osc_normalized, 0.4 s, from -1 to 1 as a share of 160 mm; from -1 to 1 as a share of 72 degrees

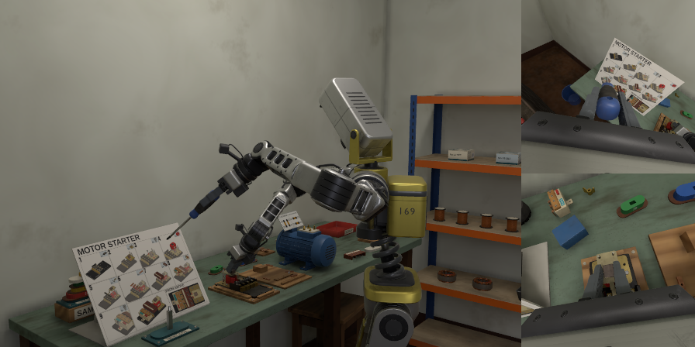R 530 -186 77, 54 -34 -77, -52 -85 1, 19. L 483 290 424, 79 0 -61, 0 -100 0, 32. Base. Camera 59 1747 717, 18 -97 -14, -98 -18 0

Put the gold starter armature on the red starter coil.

[-0.011, 0.008, 0.047, 0.000, -0.002, -0.001, 0.42, 0.000, 0.000, 0.000, 0.000, 0.000, 0.000, 0.59, 0.000, 0.000, 0.000]
